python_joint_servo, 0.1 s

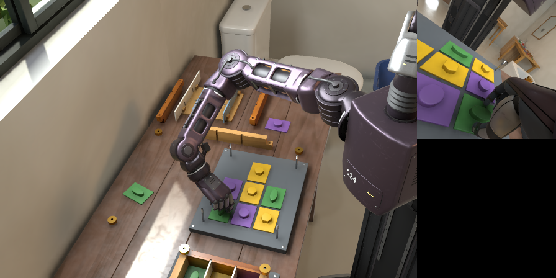R joints 73 74 -104 99 123 -67 -108, 333 -283 38, -2 3 -100, -44 90 4, 21, tips 13 16 104, 13 62 105, 6 37 59, -8 34 51, -18 33 46. Torso joints 691. Base. Camera 684 510 1076, -29 -69 -67, -89 44 -7
arm.servo_j([1.281, 1.286, -1.816, 1.722, 2.147, -1.166, -1.877])
arm.gripper.move(0.021)
arm.move_thumb(0.013, 0.016, 0.104)
arm.move_index(0.013, 0.062, 0.105)
arm.move_middle(0.006, 0.037, 0.059)
arm.move_ring(-0.008, 0.034, 0.051)
arm.move_little(-0.018, 0.033, 0.046)
torso.move(0.691)
base.move(0.000, 0.000, 0.000)

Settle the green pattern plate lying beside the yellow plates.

arm.servo_j([1.286, 1.289, -1.813, 1.727, 2.147, -1.171, -1.872])
arm.move_thumb(0.012, 0.016, 0.104)
arm.move_middle(0.005, 0.037, 0.062)
arm.move_ring(-0.008, 0.035, 0.054)
arm.move_little(-0.018, 0.033, 0.048)
